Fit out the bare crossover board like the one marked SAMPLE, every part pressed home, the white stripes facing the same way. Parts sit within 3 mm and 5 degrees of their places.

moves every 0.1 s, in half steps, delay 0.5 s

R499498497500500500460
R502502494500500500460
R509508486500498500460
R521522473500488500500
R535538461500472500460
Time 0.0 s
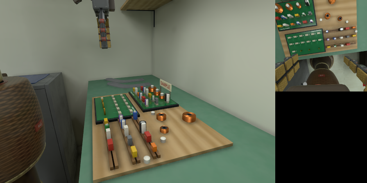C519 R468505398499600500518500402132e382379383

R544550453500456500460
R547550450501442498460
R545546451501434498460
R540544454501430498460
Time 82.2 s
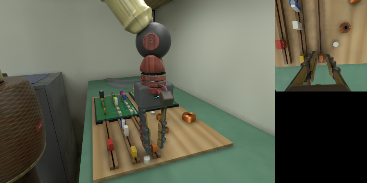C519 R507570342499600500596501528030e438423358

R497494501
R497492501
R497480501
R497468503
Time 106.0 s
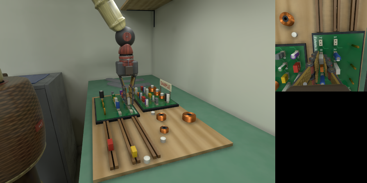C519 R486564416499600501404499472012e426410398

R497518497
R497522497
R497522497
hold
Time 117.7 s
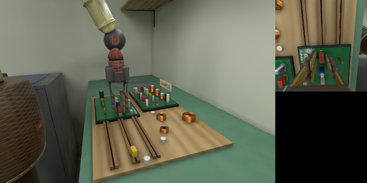C519 R476567401498600501404499472030e424408391

R523486407
R527492395
R526496391498500499500
R524496390
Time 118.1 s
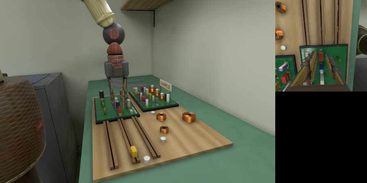C519 R476561400499600501404499472030e420404390

R524498390
R526498389
R528498389
R525502393
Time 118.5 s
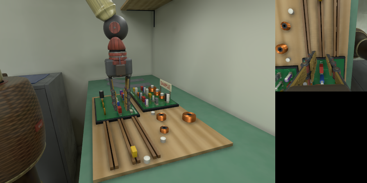C519 R481558384498600501404499472030e421403381

R522510402
R518516416496500499500
R513518445
R506518473
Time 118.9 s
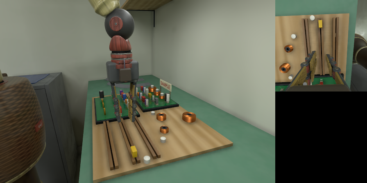C519 R486558365499600501404499472030e424406369

R500510494
R498502499
hold
hold
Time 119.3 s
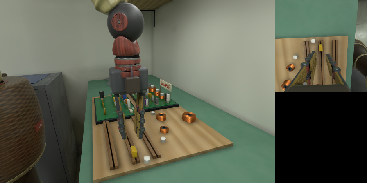C519 R492560342498600501404499472030e427411358

hold
hold
hold
R498496506
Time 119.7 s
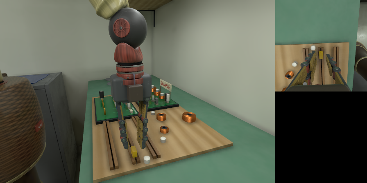C519 R493563338499600500404499472030e429413356

hold
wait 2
R497502501
R497508501
R497518501500502500500
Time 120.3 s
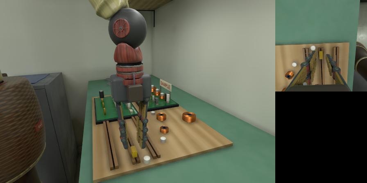C519 R493563338499600500404499472030e429413357

R497524501
R497524501
R497516501501500498470
R497508501
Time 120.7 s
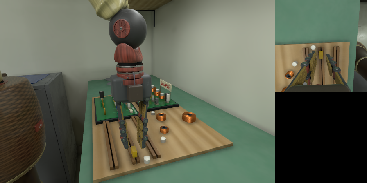C519 R493564338499600500404499472030e429413357

hold
R497498501
hold
hold
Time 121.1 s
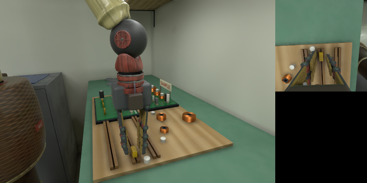C519 R493568338499600500404499473030e431416356

hold
hold
hold
hold
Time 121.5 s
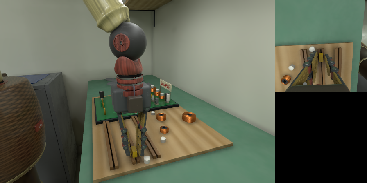C519 R493570338499600500404500473018e432417356

R497492501
R497480501
R499466504
R497452510
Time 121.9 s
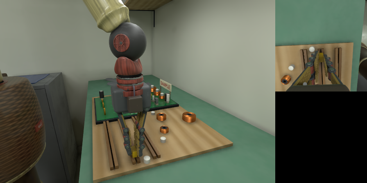C519 R493570338499600500404500473012e432417356

R497446522
R496452547
R494462573
R493474596
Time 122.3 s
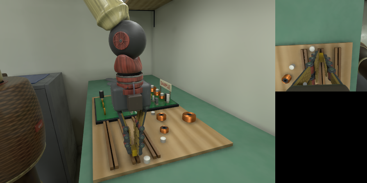C519 R493569338499600500404500473012e431416356

R493484609
R492492613
R490496612502498501500
R490496612
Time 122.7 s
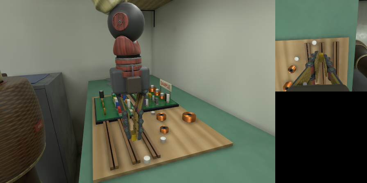C519 R492559344500600500404500473012e427410359

R492496613
R492498613
R492500611
R494504601
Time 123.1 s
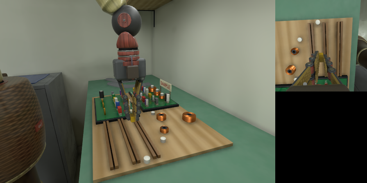C519 R491556366499600499404499473012e425406371

R493508588
R493510561
R497510535
R499508510
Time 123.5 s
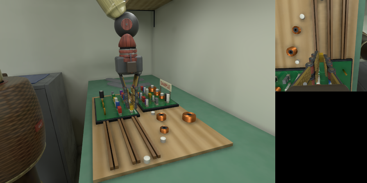C519 R490556388499600499404499472012e424406382

R500506500
R499502497
hold
hold
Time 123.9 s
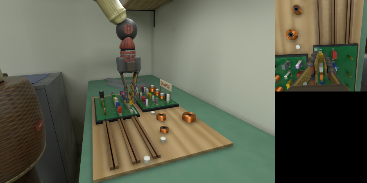C519 R489559405499600499404499472012e424407392

hold
hold
hold
R499496496
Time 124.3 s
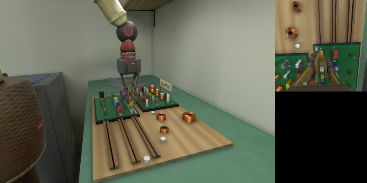C519 R489560405499600500404499472012e425408393

R498496493
hold
hold
R499498497
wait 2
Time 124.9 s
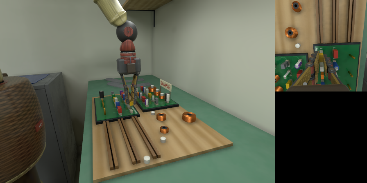C519 R489560405499600500404499472012e425408393

R499506497
R498514499
R498520499502500501500
R498516499
R499512497
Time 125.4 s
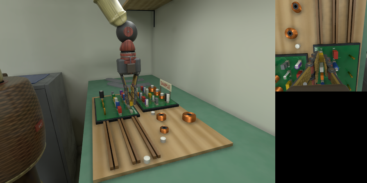C519 R489560405499600500404499472012e425408392

R497510497
R499508497
R497510497
R499510497
